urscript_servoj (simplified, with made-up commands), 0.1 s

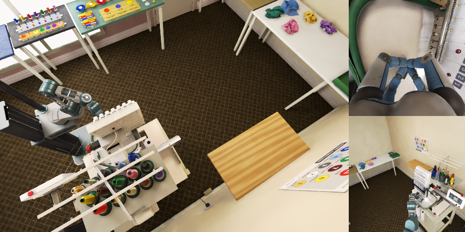R joints 15 22 -4 129 26 29 77, 424 -372 33, 5 -53 -85, -68 -64 36, 8, tips 0 -15 154, 10 0 152, 0 12 153, -11 0 152. Torso joints 591. Base. Camera 653 -949 1338, 19 33 -93, 87 -49 1
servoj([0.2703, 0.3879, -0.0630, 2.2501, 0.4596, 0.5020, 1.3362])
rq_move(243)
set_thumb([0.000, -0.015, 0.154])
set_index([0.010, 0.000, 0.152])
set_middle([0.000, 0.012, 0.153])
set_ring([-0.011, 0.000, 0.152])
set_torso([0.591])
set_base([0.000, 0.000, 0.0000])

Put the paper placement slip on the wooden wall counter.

servoj([0.2633, 0.3880, -0.0866, 2.2372, 0.4729, 0.5357, 1.3215])
rq_move(255)
set_thumb([0.000, -0.012, 0.153])
set_index([0.009, 0.000, 0.151])
set_middle([0.000, 0.007, 0.150])
set_ring([-0.008, 0.000, 0.150])
set_base([0.000, 0.000, -0.0001])
